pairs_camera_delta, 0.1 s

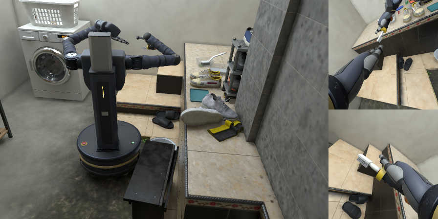R -111 -530 2231, 4 74 67, 32 -65 69, 0, tips 65 96 78, 21 42 88, 5 38 83, -11 38 76, -29 41 67. L -420 -558 2197, 12 88 45, -93 25 -25, 29, tips 55 -104 75, 26 -141 100, 4 -154 102, -18 -145 98, -40 -123 85. Base. Camera 1564, 6 -85 -53

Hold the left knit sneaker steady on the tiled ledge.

R: position x=+0 y=+0 z=+0 thumb thumb_x=-1 thumb_y=-1 thumb_z=+2 index index_x=+0 index_y=-1 index_z=-6 middle middle_x=+0 middle_y=+0 middle_z=-7 ring ring_x=+0 ring_y=-1 ring_z=-4 little little_x=+0 little_y=-1 little_z=-2 | L: position x=+0 y=+0 z=+0 rotation rx=-0.1 ry=-0.1 rz=+0.0 grip=-1 thumb thumb_x=+1 thumb_y=+0 thumb_z=+0 index index_x=+1 index_y=-2 index_z=-3 middle middle_x=+0 middle_y=+1 middle_z=+0 ring ring_x=+0 ring_y=+0 ring_z=+0 little little_x=+0 little_y=+0 little_z=+0 | base forward=-9 left=+0 turn_left=-1.3
